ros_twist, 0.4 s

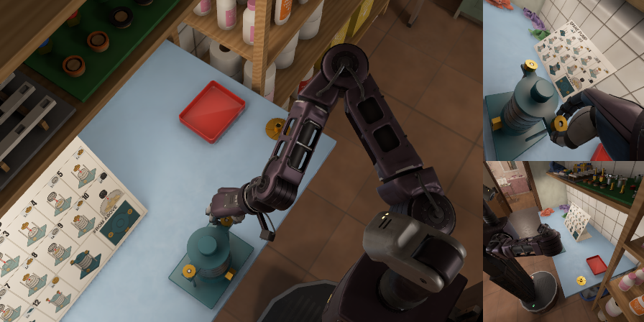R 395 -3 173, 0 0 -100, 87 50 0, 23, tips 12 20 105, 20 56 106, 6 56 106, -8 34 55, -18 33 50. Base. Camera 160 277 1305, 24 -33 -91, -81 -59 1

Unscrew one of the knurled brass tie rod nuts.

twist: {linear: {x: -0.001, y: -0.003, z: 0.000}, angular: {x: -0.02, y: 0.03, z: 1.11}}
gripper: {position: 0.006}
thumb: {thumb_x: 0.002, thumb_y: 0.029, thumb_z: -0.008}
index: {index_x: -0.002, index_y: -0.012, index_z: -0.004}
middle: {middle_x: -0.002, middle_y: -0.010, middle_z: -0.004}
ring: {ring_x: 0.000, ring_y: 0.000, ring_z: -0.007}
little: {little_x: 0.002, little_y: 0.000, little_z: -0.006}
cmd_vel: {linear: {x: 0.000, y: 0.000}, angular: {z: 0.000}}
